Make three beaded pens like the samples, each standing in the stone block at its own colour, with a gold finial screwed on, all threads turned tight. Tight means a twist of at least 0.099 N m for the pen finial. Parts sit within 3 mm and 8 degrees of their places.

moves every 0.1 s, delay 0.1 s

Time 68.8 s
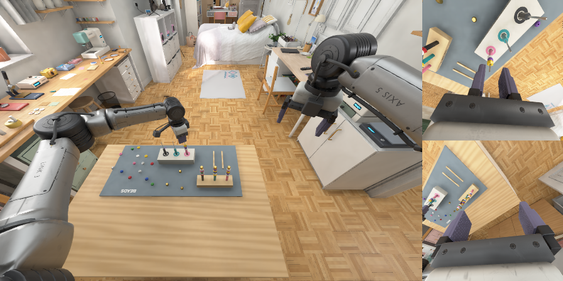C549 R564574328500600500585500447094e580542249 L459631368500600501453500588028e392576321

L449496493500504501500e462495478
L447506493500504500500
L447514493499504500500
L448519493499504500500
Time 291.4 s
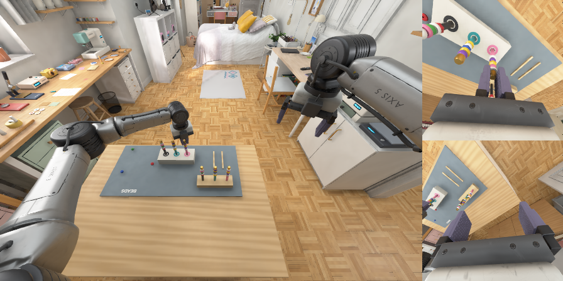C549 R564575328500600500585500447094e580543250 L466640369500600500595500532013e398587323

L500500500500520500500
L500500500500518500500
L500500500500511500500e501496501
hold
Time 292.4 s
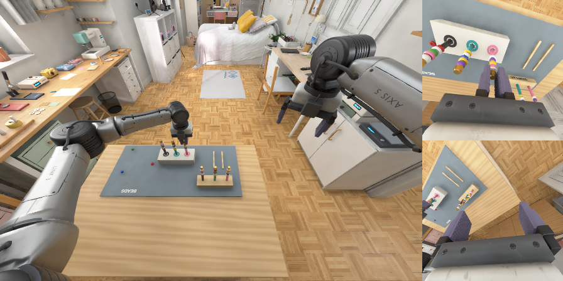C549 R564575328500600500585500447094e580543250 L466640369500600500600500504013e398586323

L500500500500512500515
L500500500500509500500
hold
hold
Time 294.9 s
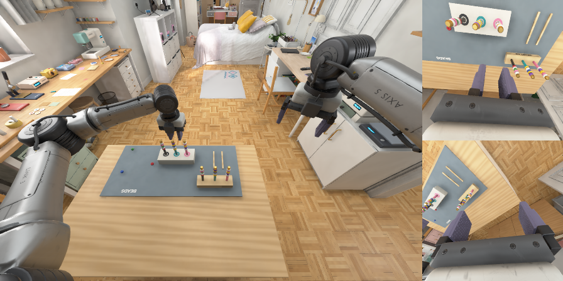C549 R564575328500600500585500447094e580543250 L462615354500600500600500492028e389578319

hold
hold
hold
hold
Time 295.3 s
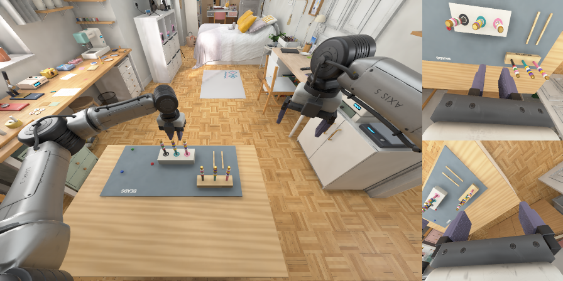C549 R564575328500600500585500447094e580543250 L462615354500600500600500492028e389578319

done
